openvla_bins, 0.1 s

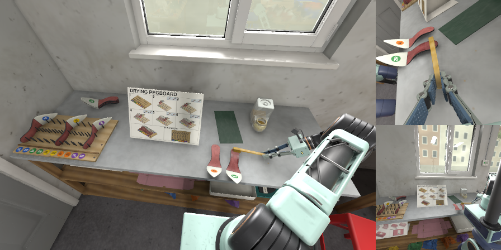R 424 159 827, -77 38 52, 25 -57 78, 13. Base. Head 6 49. Camera 762, 0 -66 -75

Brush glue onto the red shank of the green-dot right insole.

125 128 126 129 128 128 18 128 128 128 128 128
